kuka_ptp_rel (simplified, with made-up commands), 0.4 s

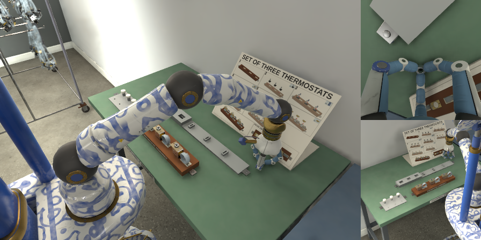R joints 8 56 -4 64 5 60 -42, 647 -110 849, 0 1 -100, 87 49 0, 14, tips 0 -15 132, 13 7 132, -13 7 132. Torso joints 513. Base. Camera 124 -490 1559, 34 68 -65, 89 -46 -2

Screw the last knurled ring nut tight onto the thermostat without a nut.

PTP_REL {A1 0.00, A2 -0.18, A3 -0.01, A4 -0.06, A5 -0.01, A6 0.24, A7 0.01}
GRIP(0.0)
SET_middle({middle_x 0.9, middle_y 0.0, middle_z 0.1})
